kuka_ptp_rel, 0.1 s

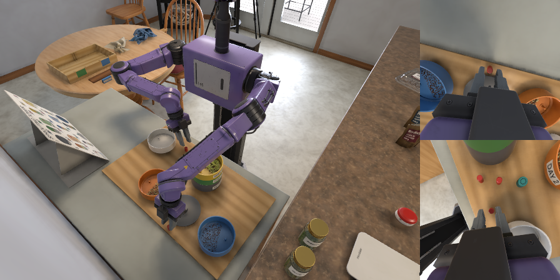R joints 80 33 95 123 -79 -84 39, 380 35 72, 10 39 -92, 97 -26 0, 26. L joints 107 15 40 48 -30 -71 39, 707 223 59, 21 0 -98, -1 -100 0, 26. Torso joints 750. Base. Camera 930 533 878, -57 -38 -73, -57 82 2

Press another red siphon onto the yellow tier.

L: PTP_REL {A1 -0.60, A2 -0.13, A3 -0.28, A4 -0.04, A5 -0.22, A6 0.86, A7 -0.23}
